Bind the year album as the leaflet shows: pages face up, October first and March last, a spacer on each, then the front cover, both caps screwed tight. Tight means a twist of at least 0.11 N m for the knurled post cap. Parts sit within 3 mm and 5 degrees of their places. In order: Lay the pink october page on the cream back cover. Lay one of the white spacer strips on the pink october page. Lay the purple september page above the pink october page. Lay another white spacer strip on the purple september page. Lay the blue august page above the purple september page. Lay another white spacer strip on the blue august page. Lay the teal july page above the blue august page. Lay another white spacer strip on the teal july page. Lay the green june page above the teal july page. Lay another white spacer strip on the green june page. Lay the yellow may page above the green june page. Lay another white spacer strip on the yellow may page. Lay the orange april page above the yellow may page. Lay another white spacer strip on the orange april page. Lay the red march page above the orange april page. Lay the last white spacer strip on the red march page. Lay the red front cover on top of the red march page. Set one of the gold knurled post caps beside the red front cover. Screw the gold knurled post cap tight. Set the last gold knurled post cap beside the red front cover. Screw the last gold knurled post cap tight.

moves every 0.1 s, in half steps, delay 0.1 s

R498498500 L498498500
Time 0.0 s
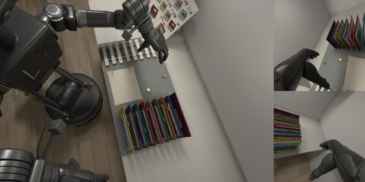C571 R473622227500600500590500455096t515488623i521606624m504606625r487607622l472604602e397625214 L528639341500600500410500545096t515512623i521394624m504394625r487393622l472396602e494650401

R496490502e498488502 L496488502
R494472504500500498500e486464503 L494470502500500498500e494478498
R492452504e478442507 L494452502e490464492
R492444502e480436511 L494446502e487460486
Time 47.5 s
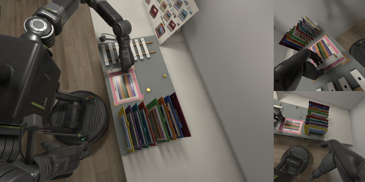C571 R454623245460588526589544491096t515488623i523606624m506606625r490540566l478539560e428603167 L497687348499600497474503597016t514469624i523438626m506438625r490457557l478459552e440634429

L500518500
L500512500
L500508500
hold
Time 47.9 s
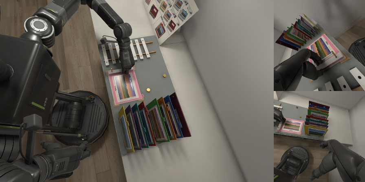C571 R454623245460588526589544491096t515488623i523606624m506606625r490540566l478539560e428603167 L497690348498600497475503597016t514469624i523438626m506438625r490457557l478459552e441635428

hold
hold
L500500500t500496499i500502499m500502499
Lt499500500i500501500m500501500
Lt500501500i500499500m500499500
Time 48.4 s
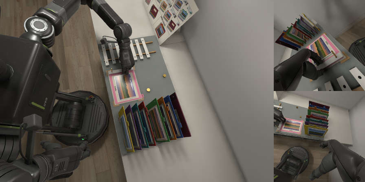C571 R454623245460588526589544491096t515488623i523606624m506606625r490540566l478539560e428603167 L497690348499600497475503597017t514470624i524438625m506438625r490457557l478459552e441635428

Lt500501500i500498500m500498500
L498488498t500502500i500497500m500497500
L498474498t500503500i500497500m500497500
L500452496498498502500i500497500r500501502l500501502
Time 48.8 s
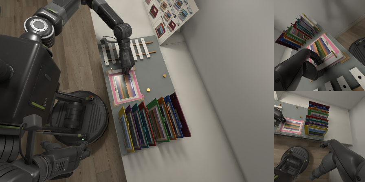C571 R454623245460588526589544491096t515488623i523606624m506606625r490540566l478539560e428603167 L496689348498600497475503597022t514472624i524435626m506435625r490457557l478459552e441634428

L504436494496496502500t501501500r500500504
L505428484494490502500r500501504l500501505
L507430474492482504500
L510442460490474508500m501499500r500500502
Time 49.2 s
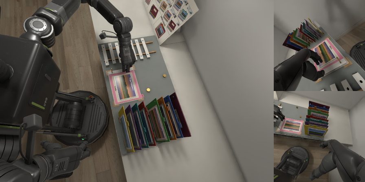C571 R454623245460588526589544491096t515488623i523606624m506606625r490540566l478539560e428603167 L497677345497600494470505595025t515474624i524433626m506434625r490458561l478460556e442632428

L514454453486470509500r500500502l500500502
L516460449484468509500e524492491
L514462449484466509500r499500502
L514460447484464509500l501500501
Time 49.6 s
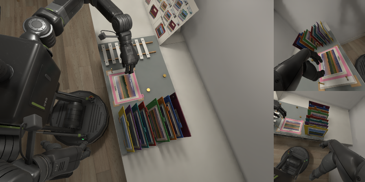C571 R454623245459588526589544491096t515488623i523606624m506606625r490540566l478539560e428603167 L500667336493598483450511586026t515473624i524433626m507433625r490459563l478460558e447631426

L514462447484464509500r500500502
L514464447482466509500r500501501
L514462447482466509500r500501501l500501501
L514462447484464509500r500501501
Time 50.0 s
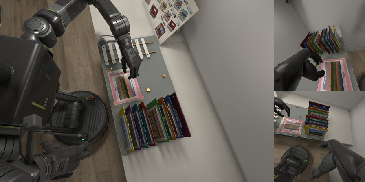C571 R454623245460588526589544491096t515488623i523606624m506606625r490540566l478539560e428603167 L503660324493595471430516569026t515473624i524433626m507433625r490459565l479460559e453630423

L514462447484464509500
L514462449484464509500
L512462448484464509500
L512462448484464509500
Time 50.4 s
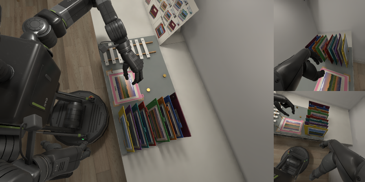C571 R454623245460588526589544491096t515488623i523606624m506606625r490540566l478539560e428603167 L506652313496591459414517548026t515473624i524433626m507433625r490460566l478461560e462629417

L512464448482466509500
L512466446484466509500
L512468440484466509500
L513474427484468509500e561486428
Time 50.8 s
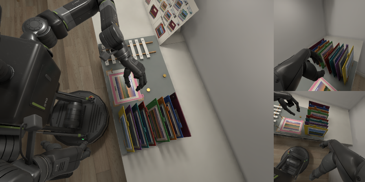C571 R454623245460588526589544491096t515488623i523606624m506606625r490540566l478539560e428603167 L509645302501586449404516523026t515473624i524433626m507433625r490460566l478461560e473628406

L513482417486470509500
L512490405488470506500
L512496397488472506500
L514498389488474506500e555498374
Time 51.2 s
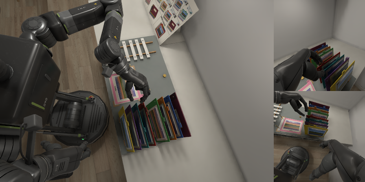C571 R454623245459588526589544491096t515488623i523606624m506606625r490540566l478539560e428603167 L512642284508581442401511501026t515473624i524433626m507433625r490460566l478461560e486627385

L514500389488474506500e543494372
L512504393488474504500e529498375
L508508398488476504500e517502379
L507514412492482504500
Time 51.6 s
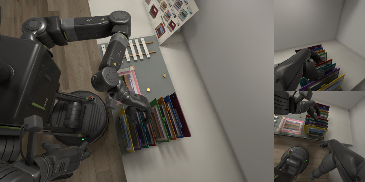C571 R454623245459588526589544491096t515488623i523606624m506606625r490540566l478539560e428602167 L516642261516577438402506483026t515473624i524433626m507433625r490460566l478461560e493626360

L505520426494488502500
L504520452496492500500
L501518472
L500508490
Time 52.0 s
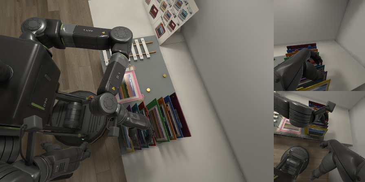C571 R454623245459588526589544491096t515488623i523606624m506606625r490540566l478539560e428602167 L517647247519575437403503474026t515473624i524433626m507433625r490460566l478461560e493629347

hold
L498498502
hold
hold
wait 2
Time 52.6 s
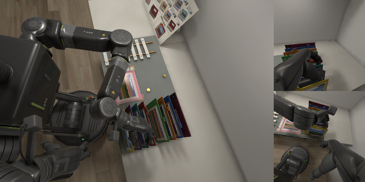C571 R454623245459588526589544491096t515488623i523606624m506606625r490540566l478539560e428602167 L517648245520575436403503474026t515473624i524433626m507433625r490460566l478461560e493629346

L498498504
L498498506
hold
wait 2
L498502502t500495500i500506500m500504500
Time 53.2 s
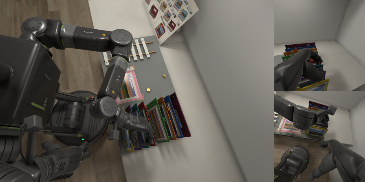C571 R454623245459588526589544491096t515488623i523606624m506606625r490540566l478539560e428602167 L517648246520575436403503474026t515473624i524433626m507433625r490460566l478461560e493629347

L496506502
L494512502t500495500m500504500
L494516502t500498499i500502499m500501500
L494520502t500494498i500504499m500503499r500500498l501499498e500506500
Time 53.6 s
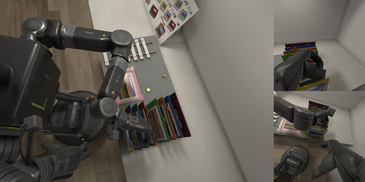C571 R454623245459588526589544491096t515488623i523606624m506606625r490540566l478539560e428602167 L517650246519575436403503474015t515468624i524439625m507437625r490460566l478461560e493631347

L494518502t500499500i500501500m499500500r501500500l501500500
L494514502498500502500t500497500i500502500m500502500r500500499l500500499
L494510502498500504500t501495499i499502499m500502499r500500497l500500497
L494506504498500506500t500502500i500498500m500501500r500500501l500500501
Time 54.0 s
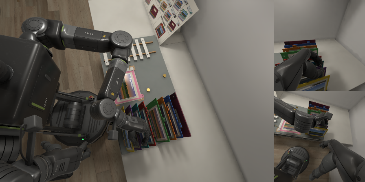C571 R454623245459588526589544491096t515488623i523606624m506606625r490540566l478539560e428602167 L516654246519574436403502474008t515464623i523442625m506439624r490460564l479461558e493632347

L494502504498500508500t500504501m500500501r500500502l500500502
L494500506498500508500l500500502
L494498504496500508500
L494498504496500508500
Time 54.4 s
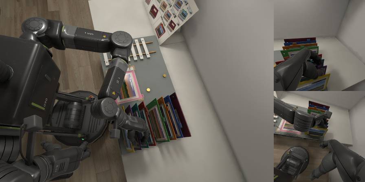C571 R454623245460588526589544491096t515488623i523606624m506606625r490540566l478539560e428602167 L515655246514574435403496474014t515467624i524439625m506439625r490460566l478461560e493634348

L494500504498500510500
L494500506498500510500
L494500504498500508500
L494500504498500506500
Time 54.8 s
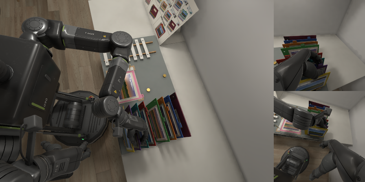C571 R454623245459588526589544491096t515488623i523606624m506606625r490540566l478539560e428602167 L514655247510574434404489474014t515467624i524439625m506439625r490460566l478461560e493634349

L494500504498500504500
hold
hold
L498500504500500502500
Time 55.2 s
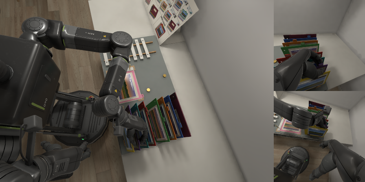C571 R454623245459588526589544491096t515488623i523606624m506606625r490540566l478539560e428602167 L513655247508574433404488475014t515467624i524439625m507439625r490460566l478461560e493635349

hold
L500498502
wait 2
Lt500495500i500504500m500505500
L500498504
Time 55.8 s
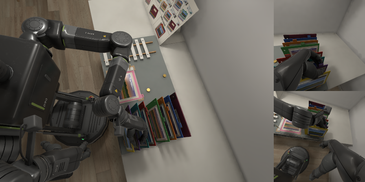C571 R454623245460588526589544491096t515488623i523606624m506606625r490540566l478539560e428602167 L513655247508574433404487474013t515467624i524439625m507440625r490460566l478461560e493635349

L502498504t500495500i500504500m500506500
L502498502t500495500i500504500m500500499
Lt500496500i500504500
L500498502t500495500i500505500
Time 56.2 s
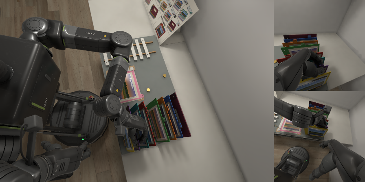C571 R454623245459588526589544491096t515488623i523606624m506606625r490540566l478539560e428602167 L514655247508574433404487474002t515461625i524444625m507444625r490460566l478461560e493635349

Lt500497499i500501499m499501500
Lt501491496i499504498m499505499r500500498l501500498
Lt501485494i498507497m499507498r500500497
Lt502482493i498509497m499508497r500500497l501500497
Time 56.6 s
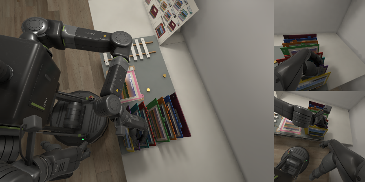C571 R454623245460588526589544491096t515488623i523606624m506606625r490540566l478539560e428602167 L514655247508574433404487475000t515458624i524445625m506445625r490460565l479461559e493635350

Lt502483493r500500497
Lm500507496r500500497l501500497
Lr500500497
Lr500500497l500500498
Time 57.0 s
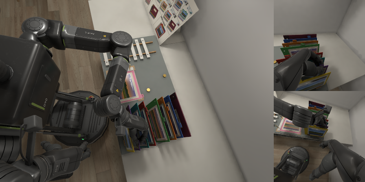C571 R454623245459588526589544491096t515488623i523606624m506606625r490540566l478539560e428602167 L514655247508574433404487474000t516458624i524446625m507446625r491460560l480461555e493635350

L498488502t501489496i498506498m499505498r500500497l500500498
L500478504l500499498
L502460506r499499498e502474502
L502448512l500499499e502466506
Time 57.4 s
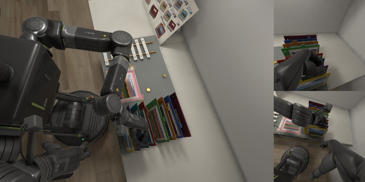C571 R454623245459588526589544491096t515488623i523606624m506606625r490540566l478539560e428602167 L515652248507574433404487474000t515458624i524446625m506446625r490460558l479460552e493633350

L499434528e503464518
L496430548e501466534
L491428570r500498499l500499499e498468554
L485434585t501487495i499506497m500506497e495472566
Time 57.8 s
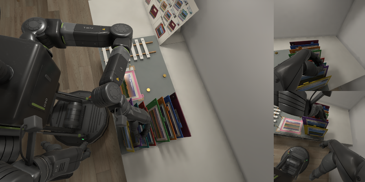C571 R454623245460588526589544491096t515488623i523606624m506606625r490540566l478539560e428602167 L514638256508574433404487474000t515458624i524446625m506445625r490459557l478459552e493626356

L482436595l500499499e491474576
L480438599t502486494i498507497m499507496e487476581
L480438601t502484493m499508495e481474581
L480438599t502483493i498508497
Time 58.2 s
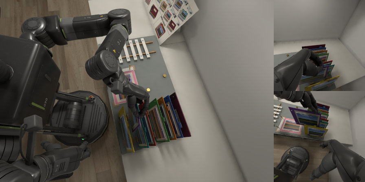C571 R454623245459588526589544491096t515488623i523606624m506606625r490540566l478539560e428603167 L511626276508574433404487474000t515458624i523446625m506446625r490458556l478458551e491621373

L482440597500500502500
L487444593498500506500m499508496
L499456578498500512500
L510466564497500520500
